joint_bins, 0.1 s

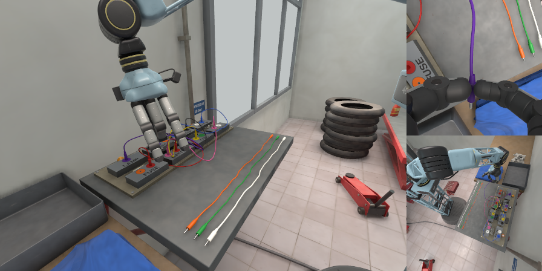R joints 25 62 62 93 -53 72 -89, 714 152 180, -18 -4 -98, -76 64 11, 2, tips 0 -16 159, 30 101 174, 0 9 160, -30 100 174. Torso joints 634. Base. Camera 416 526 378, 39 -84 -39, -91 -40 -5

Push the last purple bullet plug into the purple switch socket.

126 129 123 119 134 133 139 0 128 128 128 128 127 129 128 128 128 128 128 128 128 128 128 128
